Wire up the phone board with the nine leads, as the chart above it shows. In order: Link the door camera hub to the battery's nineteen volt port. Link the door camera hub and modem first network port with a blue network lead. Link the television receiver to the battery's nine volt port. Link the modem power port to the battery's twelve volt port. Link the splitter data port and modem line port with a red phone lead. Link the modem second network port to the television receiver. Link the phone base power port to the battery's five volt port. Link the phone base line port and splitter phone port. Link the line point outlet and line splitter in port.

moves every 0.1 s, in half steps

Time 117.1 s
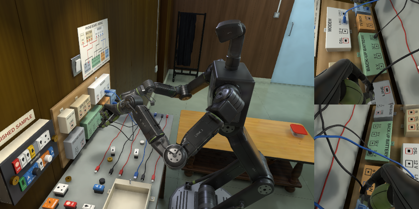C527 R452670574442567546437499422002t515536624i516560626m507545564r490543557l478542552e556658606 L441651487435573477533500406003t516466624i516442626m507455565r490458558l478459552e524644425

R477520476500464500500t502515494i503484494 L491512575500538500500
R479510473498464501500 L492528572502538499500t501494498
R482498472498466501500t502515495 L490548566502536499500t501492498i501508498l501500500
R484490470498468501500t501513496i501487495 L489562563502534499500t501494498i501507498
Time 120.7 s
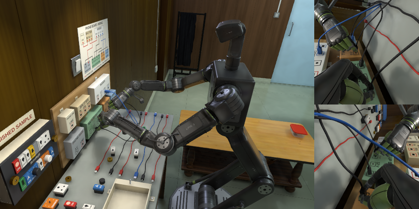C527 R436673562427568512482498402001t516536624i516559626m507544563r490542557l478541551e543645604 L429676516433572515482503402002t516466624i516442626m507455564r490457557l478459552e517646445

R503500501506500530500 L502502499506500530500
R503502501506500538500i503484494m500501499 L504502499506498538500
R503502501507502540500 L502500499507498540500
R501502504507502540500 L502502499507500540500
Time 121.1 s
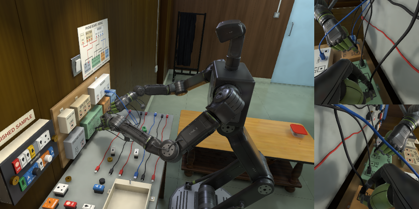C527 R436674562415551514483499401001t516536624i516559626m507545563r490543556l478542551e549651606 L429677516419557516482502402002t517466624i516442626m507455563r490457556l478459551e523653441

R501500502506500536500 L501502497506500536500
R499496503501500516500 L499500498503500514500
R499496503499500496500 L497496499498500494500
R498494501499500492500 L496494501499500492500
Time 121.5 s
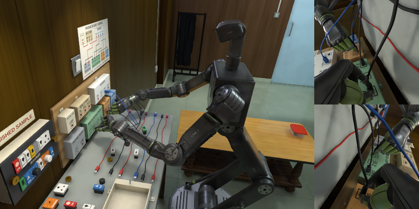C527 R435674562408537515483498401002t516536624i516559626m507545562r490543556l478542551e552653606 L429677516412543518481502402002t516466624i516442626m507455563r490457556l478459551e526656440

hold
hold
L499496498
hold
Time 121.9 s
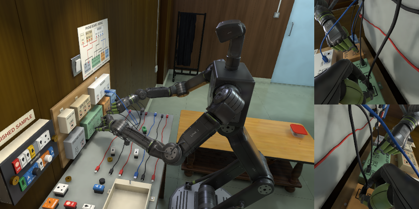C527 R435674562409539515483499401002t516536624i516559626m507545562r490543556l478542551e551653606 L429677516412545518481502402002t516466624i516442626m507455563r490457556l478459551e525655440

hold
hold
Lt499487495
Rt500511497i501489497
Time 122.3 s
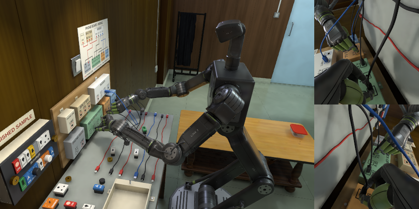C527 R435674562409539515483499401002t516536624i516559626m507545562r490543556l478542551e551653606 L428677516412545518481503402002t516466624i516442626m507455563r490457556l478459551e525655440

Rt500507498i501493498
Rt500508498m499499501r500500501
Rt500509497i501490497l500500501
Rt500508498i501492498m500499502r500499501
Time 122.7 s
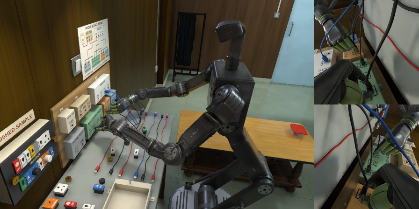C527 R435674562409538515483499401002t516535625i516560626m506545563r490543557l478542551e551653606 L428677516412545518481502402002t515466624i516442626m507455563r490457556l478459551e525655440

Ri501491497
Rt500510497i501489497
Rt501512496i502487496m500501499r500500499l501500499 L506498500
Rt501513495i502486495 L510498499
